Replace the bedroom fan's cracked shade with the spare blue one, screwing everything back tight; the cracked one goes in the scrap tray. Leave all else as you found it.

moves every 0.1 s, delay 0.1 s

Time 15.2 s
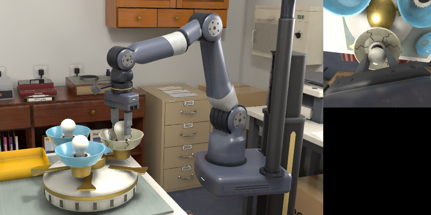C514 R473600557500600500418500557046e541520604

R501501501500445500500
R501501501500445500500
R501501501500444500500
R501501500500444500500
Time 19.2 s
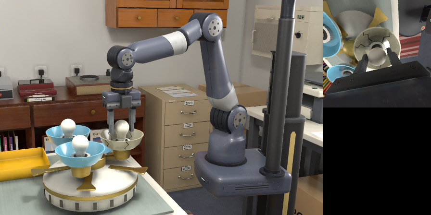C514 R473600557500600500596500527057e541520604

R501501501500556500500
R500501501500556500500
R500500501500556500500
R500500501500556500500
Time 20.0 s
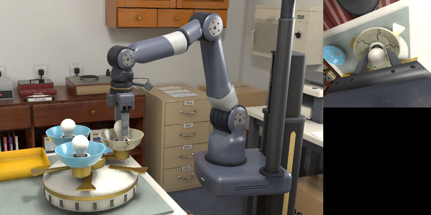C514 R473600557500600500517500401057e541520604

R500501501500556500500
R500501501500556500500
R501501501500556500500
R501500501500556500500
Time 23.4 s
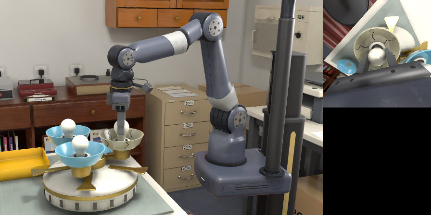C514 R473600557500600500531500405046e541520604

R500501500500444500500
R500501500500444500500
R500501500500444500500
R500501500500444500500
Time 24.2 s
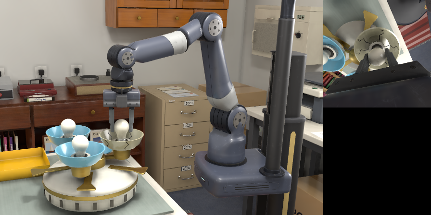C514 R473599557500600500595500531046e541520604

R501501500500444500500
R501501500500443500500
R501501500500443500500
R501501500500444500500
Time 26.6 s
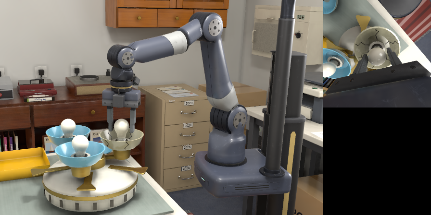C514 R473599557500600500596500471057e541520604

R500501501
R500501501500499500484
hold
R501500501500500500500
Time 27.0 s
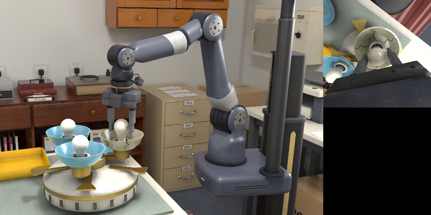C514 R473599557500600500595500467050e541520604

R501500501
R501500501500496500500
R501500501500479500493
R501499501500460500504
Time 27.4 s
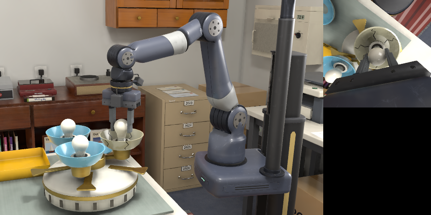C514 R473599557500600500596500473045e541520604

R501499501500450500500
R501499501500449500500
R501498501500449500500
R501498501500449500500
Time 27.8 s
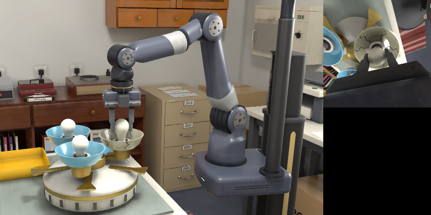C514 R473599557500600500590500543045e541520604

R500497501500449500500
R500497501500449500500
R500497501500448500500
R500496501500448500500
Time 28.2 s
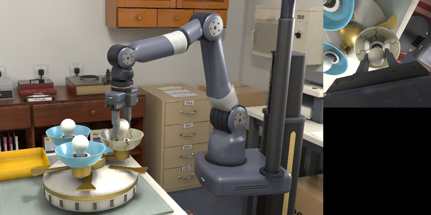C514 R473599557500600500534500594045e541520604

R500496501500449500500
R501499501500453500500
R501501501500470500500
hold
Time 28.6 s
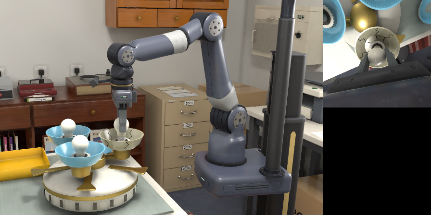C514 R473598557500600500465500594045e541520605

R500501501
hold
R500500501500500500500
hold
R501492500500502500500
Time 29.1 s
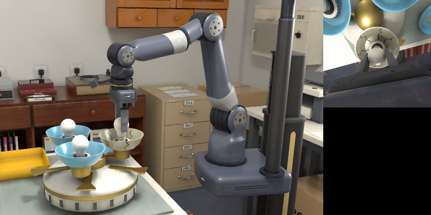C514 R473598557500600500462500592045e541520604

R502478500500507500500
R507470496500516500500
R514471489500529500500
R519479483500539500500
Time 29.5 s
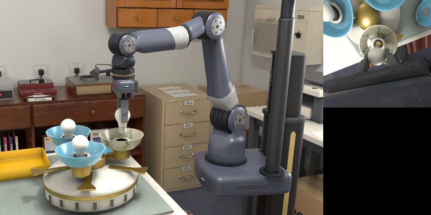C514 R477585553500600500493500600045e544519605

R521488481500544500500
R522495480500547500500
R523500480499548500500
R523504481499548500500
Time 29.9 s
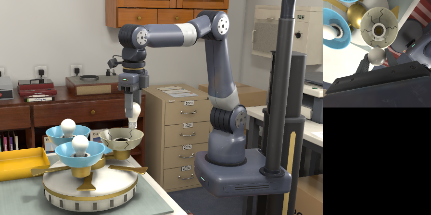C514 R487583544500600500559500581045e547519603

R522508481500548500500
R520512482500548500500
R519516482499548500500
R518519484499549500500
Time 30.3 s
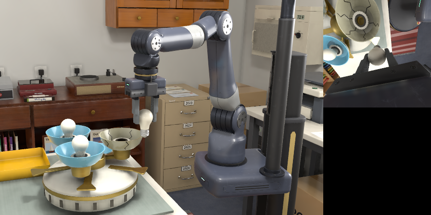C514 R494588537499600500595501531045e549519601

R517522486499550499500
R515526488499551499500
R512528490500551500500
R509531492500552500500
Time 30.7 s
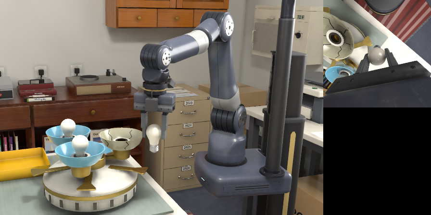C514 R501600530500600501586500449045e550520597

R507533494500553500500
R506534496499554500500
R504535497499554500500
R503537498500552500500
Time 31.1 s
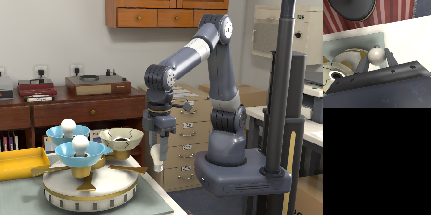C514 R503615528500600500524500403045e548522593

R502539499500547500500
R501540500500537500500
R501539501499521500500
R501534501499510501500
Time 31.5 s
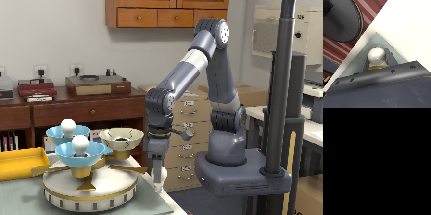C514 R504632528500600500479500402045e544526586

R500525501
R500515501500500500500
R500507501
hold
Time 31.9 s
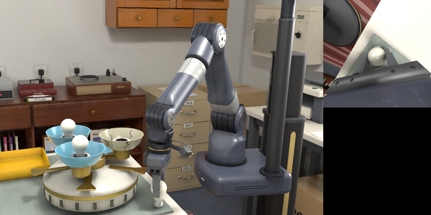C514 R503637528500600500477500403045e542528583

hold
R501501501500500500517
hold
R500501501
hold
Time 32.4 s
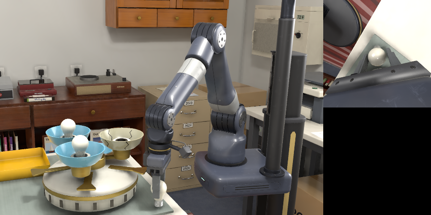C514 R504638528500600500477500403062e542528583

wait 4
R501501501
hold
hold
hold
R500487502
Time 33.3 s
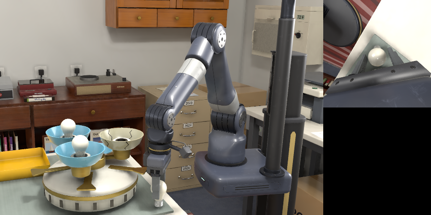C514 R504638528500600500477500403062e542528583

R500471502500501500500
R500458502500509500500
R498452502500519500500
R495450506500533500500
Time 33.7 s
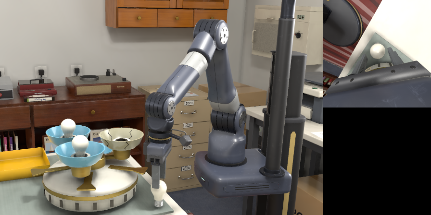C514 R503624528500600500468500405062e546523590

R491452510500545500500
R485456516500551500500
R480462520500552500500
R475467524500552500500
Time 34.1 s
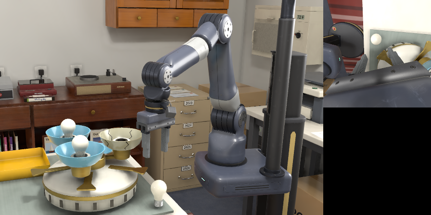C514 R498603533500600500416500445062e548520598

R472472527500551500500
R469479531500552500500
R467487533500551500500
R468496531501546500500
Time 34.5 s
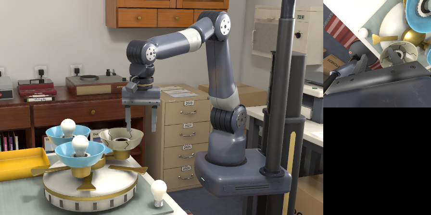C514 R484592547500600499404501529062e546519603

R472503528501539500500
R479508522500527501500
R485510516500516501500
R492507508500507500500
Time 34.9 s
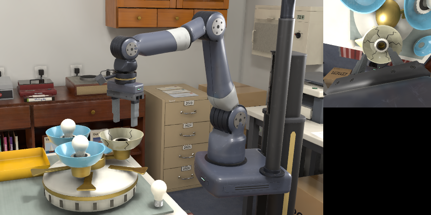C514 R474594557500600500425500566062e542520605

R498503503
hold
hold
R500512501
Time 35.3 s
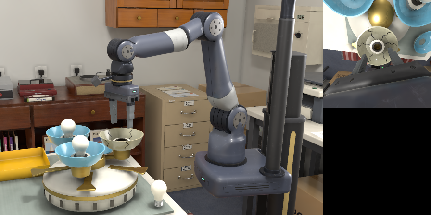C514 R474594557500600500426501568062e542520605

R500523501
R500528500501500500500
R501527500
R501523500500500501500
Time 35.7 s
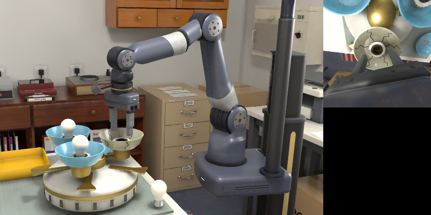C514 R473605557500600501426500568062e540521603

R500517501
R500510501
hold
hold
